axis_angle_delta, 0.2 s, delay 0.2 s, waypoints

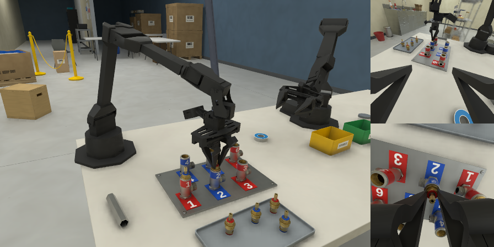R 381 -195 86, -1 -1 -100, 40 -92 1, 16. L 251 132 159, 34 -86 -37, -92 -39 6, 66. Camera 918 -467 440, -88 30 -37, 33 95 0

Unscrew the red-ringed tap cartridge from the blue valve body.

right position: 0.0 0.1 0.0; rotation: 0.01 0.01 1.00 1.6; gripper: 2.2
left position: 0.0 0.0 0.1; rotation: -0.93 -0.35 0.13 0.2
